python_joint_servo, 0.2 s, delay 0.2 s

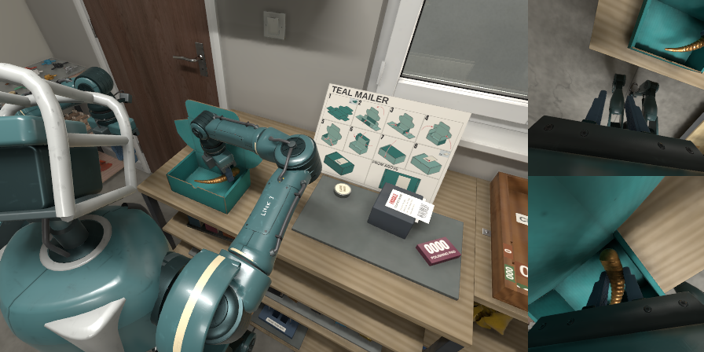R joints 108 9 -103 88 97 -84 107, 473 4 81, 17 -10 -98, -51 -86 0, 26. L joints 114 57 -78 123 121 -109 72, 316 215 212, -1 -1 -100, 0 -100 1, 34. Torso joints 258. Base. Camera -87 -375 701, 66 30 -69, 39 -92 -2
right.servo_j([1.889, 0.157, -1.796, 1.539, 1.701, -1.472, 1.876])
right.gripper.move(0.026)
left.servo_j([1.997, 0.998, -1.358, 2.140, 2.114, -1.897, 1.259])
left.gripper.move(0.034)
torso.move(0.258)
base.move(0.000, 0.000, 0.000)

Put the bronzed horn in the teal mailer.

right.servo_j([1.813, 0.144, -1.868, 1.556, 1.628, -1.382, 1.918])
right.gripper.move(0.024)
left.servo_j([1.997, 0.998, -1.359, 2.141, 2.114, -1.896, 1.260])
